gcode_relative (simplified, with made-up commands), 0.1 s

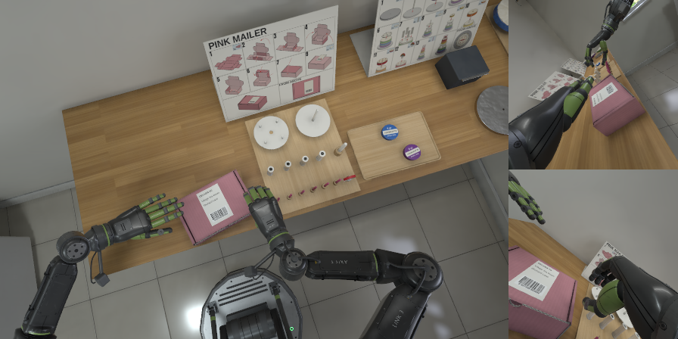R 491 -164 161, 53 10 -84, 83 13 54, 35, tips 15 22 124, 21 72 125, 4 72 125, -13 73 121, -28 74 109. L 514 117 141, 6 -35 -93, -15 92 -36, 30, tips 55 -104 74, 26 -144 97, 4 -153 102, -17 -141 102, -40 -123 85. Base. Camera 386 -141 1050, 22 -6 -97, -30 -95 0

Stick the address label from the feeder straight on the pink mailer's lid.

T1 G91 G1 X-3.2 Y-4.2 Z5.4 A0.0 B-0.1 C0.0 S43.0
T1 M100 (thumb) -0.1 -2.3 0.1
T1 M100 (index) 0.0 2.3 0.0
T1 M100 (middle) 0.0 1.6 0.0
T1 M100 (ring) 0.0 2.5 0.0
T1 M100 (little) 0.0 2.7 0.0
